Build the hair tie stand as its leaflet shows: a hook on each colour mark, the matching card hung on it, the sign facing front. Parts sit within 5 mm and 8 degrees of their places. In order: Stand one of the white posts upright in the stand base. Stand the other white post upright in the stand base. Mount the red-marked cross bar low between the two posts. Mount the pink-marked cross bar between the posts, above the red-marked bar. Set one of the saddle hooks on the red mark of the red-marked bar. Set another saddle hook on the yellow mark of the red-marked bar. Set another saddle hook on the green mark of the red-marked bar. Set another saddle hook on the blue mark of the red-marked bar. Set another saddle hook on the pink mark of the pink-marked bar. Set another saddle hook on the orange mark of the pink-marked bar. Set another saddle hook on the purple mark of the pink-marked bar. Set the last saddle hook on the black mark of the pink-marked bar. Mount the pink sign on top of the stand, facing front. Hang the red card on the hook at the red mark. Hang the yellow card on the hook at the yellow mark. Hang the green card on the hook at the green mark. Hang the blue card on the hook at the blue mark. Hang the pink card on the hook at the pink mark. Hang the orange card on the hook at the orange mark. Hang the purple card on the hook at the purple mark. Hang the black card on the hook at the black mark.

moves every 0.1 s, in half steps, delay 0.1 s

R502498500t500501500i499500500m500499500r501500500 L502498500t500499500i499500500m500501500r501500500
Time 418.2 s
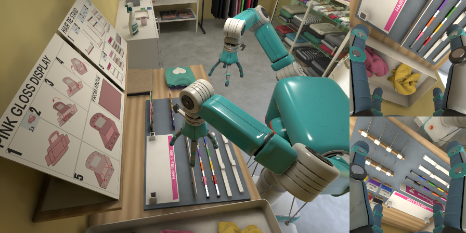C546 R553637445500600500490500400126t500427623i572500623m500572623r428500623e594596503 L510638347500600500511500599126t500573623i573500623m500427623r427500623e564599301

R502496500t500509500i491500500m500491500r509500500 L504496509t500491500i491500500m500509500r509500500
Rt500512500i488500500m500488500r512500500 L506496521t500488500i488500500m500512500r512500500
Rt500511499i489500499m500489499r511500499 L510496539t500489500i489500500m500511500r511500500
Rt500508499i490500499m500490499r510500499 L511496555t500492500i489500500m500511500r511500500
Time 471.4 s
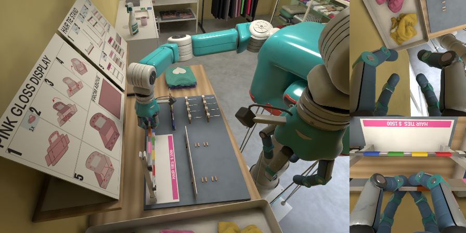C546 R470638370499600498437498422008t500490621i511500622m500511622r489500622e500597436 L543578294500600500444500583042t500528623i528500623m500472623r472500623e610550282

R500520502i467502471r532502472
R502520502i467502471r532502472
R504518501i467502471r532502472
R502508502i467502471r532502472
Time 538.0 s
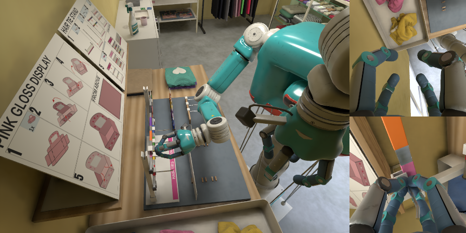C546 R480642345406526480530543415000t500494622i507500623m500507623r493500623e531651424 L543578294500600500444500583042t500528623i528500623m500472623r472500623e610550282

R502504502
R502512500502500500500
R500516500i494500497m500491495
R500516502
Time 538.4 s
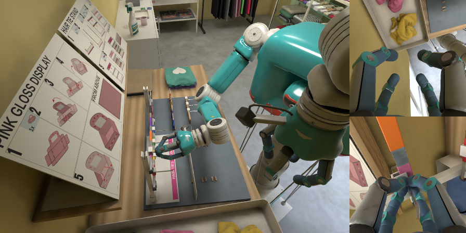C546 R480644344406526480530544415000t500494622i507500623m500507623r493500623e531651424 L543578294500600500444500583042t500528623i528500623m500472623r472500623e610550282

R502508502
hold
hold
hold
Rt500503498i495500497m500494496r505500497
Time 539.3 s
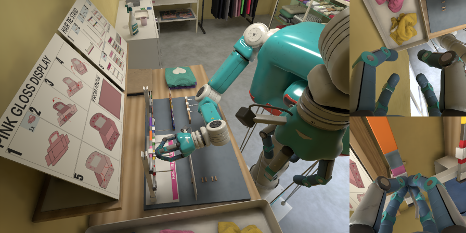C546 R480646345406526480530544415003t500492623i508500623m500508623r492500623e531652424 L543578294500600500444500583042t500528623i528500623m500472623r472500623e610550282

Rt500496500i504500500m500504500r496500500
Rt500493500i507500500m500507500r493500500
hold
hold
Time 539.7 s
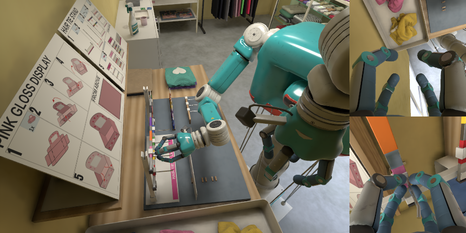C546 R480646345406526480530544415013t500487622i513500623m500513623r487500623e531652424 L543578294500600500444500583042t500528623i528500623m500472623r472500623e610550282

hold
hold
Rr499500500
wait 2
R521494504
R544490505
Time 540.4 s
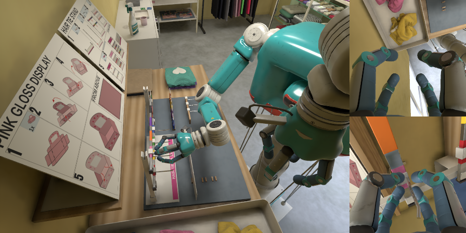C546 R481645345406526480530544415018t500484622i516500623m500516623r484500623e531652424 L543578294500600500444500583042t500528623i528500623m500472623r472500623e610550282

R567486507
R579486515e518514498
R575498536502502498500
R560514561505500495500
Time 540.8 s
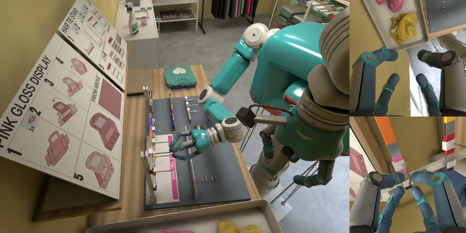C546 R495644347406527480530544415018t500484622i516500623m500516623r484500623e535655424 L543578294500600500444500583042t500528623i528500623m500472623r472500623e610550282

R545528581507500494500e534538565
R535536591509500492500e547542578
R529538592509500492500e546536584
R525540593507500493500e555532589
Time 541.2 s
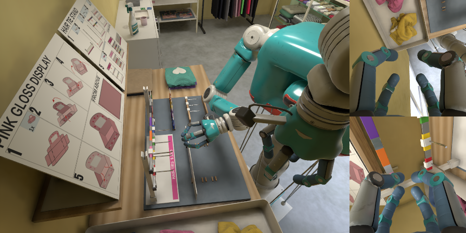C546 R504651365407533481533546418018t500484622i516500623m500516623r484500623e542662437 L543578294500600500444500583042t500528623i528500623m500472623r472500623e610550282

R524540595506500491500e554524593
R522540598508500490500
R520538596509500492500
R520538596509500492500
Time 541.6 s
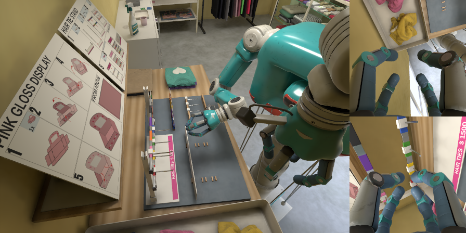C546 R509660385410540483537549421018t500484622i516500623m500516623r484500623e552667458 L543578294500600500444500583042t500528623i528500623m500472623r472500623e610550282

R518538596508500490500
R518540596508500490500
R516540597508500490500
R516538597508500490500
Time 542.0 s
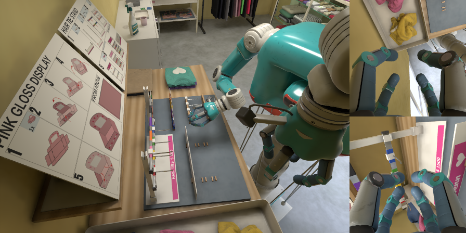C546 R513669406413547485541551424018t500484622i516500623m500516623r484500623e559662481 L543578294500600500444500583042t500528623i528500623m500472623r472500623e610550282

R516538597508500490500
R516538599508498490500
R516538599508498490500e538422588
R518538598508500490500
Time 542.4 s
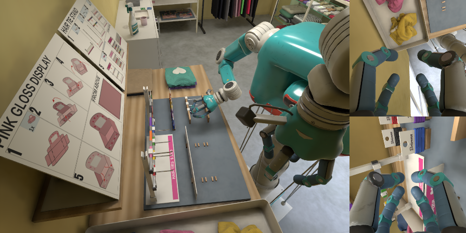C546 R516678427417555487546552428018t500484622i516500623m500516623r484500623e565648504 L543578294500600500444500583042t500528623i528500623m500472623r472500623e610550282

R520536598510498490500
R519536594510498488500
R517544584508498488500
R514550571507498493500
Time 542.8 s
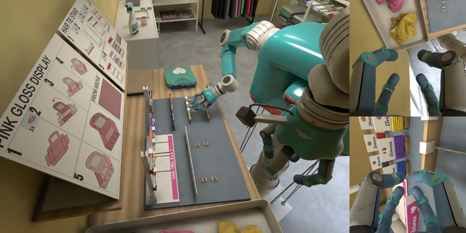C546 R521687448422562490551553432018t500484622i516500623m500516623r484500623e570629519 L543578294500600500444500583042t500528623i528500623m500472623r472500623e610550282

R511546543
R506538517502500498500
R503522504
hold
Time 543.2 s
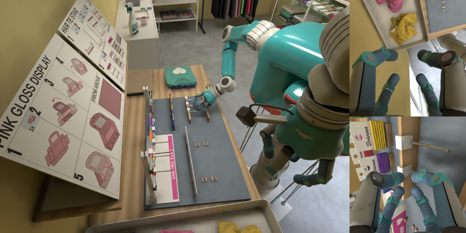C546 R522697456424565491553553434018t500484622i516500623m500516623r484500623e573624522 L543578294500600500444500583042t500528623i528500623m500472623r472500623e610550282

R500498500
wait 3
R500498500
hold
R500498500
hold
hold
R493514497500502498500t500499500i499500500
